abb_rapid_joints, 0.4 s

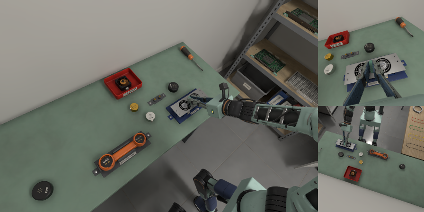R joints -18 11 -52 140 -62 -29 -132, 494 -181 62, 74 -9 -66, -12 -99 0, 11. Torso joints 253. Base. Camera 366 335 722, 27 -47 -84, -71 -68 15
MoveAbsJ [-18.2,11.2,-52.3,139.6,-62.3,-29.2,-132.4], vmax, fine, tool0;
g_MoveTo 11.3;
Set_torso [252.9];
Set_base [0.0,0.0,0.0];

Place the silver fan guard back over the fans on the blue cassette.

MoveAbsJ [-18.3,11.0,-52.3,139.6,-62.6,-28.9,-132.2], vmax, fine, tool0;
g_MoveTo 35.5;
Set_base [0.1,0.0,0.0];
